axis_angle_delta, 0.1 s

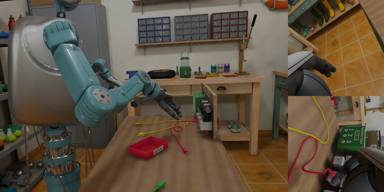R 497 -255 91, 45 -45 -77, 71 71 0, 12, tips 15 28 124, 15 66 126, 6 43 74. L 341 285 87, -11 0 -99, -99 0 11, 96, tips 15 12 123, 21 -106 124, 4 -106 125. Base. Camera 95 -1102 371, 29 94 -20, 95 -30 -6

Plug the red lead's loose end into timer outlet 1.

right position: -1.5 -3.2 0.3; rotation: -0.04 0.02 -1.00 10.3; thumb: 0.0 0.0 0.0; index: 0.0 0.0 0.0; middle: 0.0 0.0 0.0
left position: 0.0 0.0 0.0
